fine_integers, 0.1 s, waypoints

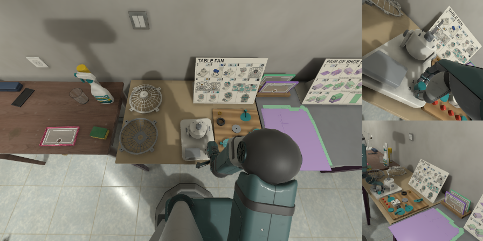R 100 426 52, 0 1 -100, 13 99 1, 21, tips 15 29 124, 22 63 125, 4 66 125. Base. Head 90 65. Camera -60 234 884, 0 42 -91, 100 0 0
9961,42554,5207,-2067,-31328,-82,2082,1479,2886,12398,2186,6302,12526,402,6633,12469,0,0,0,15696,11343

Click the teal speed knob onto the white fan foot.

9961,42554,4807,-2059,-31320,-59,579,1878,5786,11298,1986,4402,11726,502,5533,12069,-101,0,-2,15655,11340
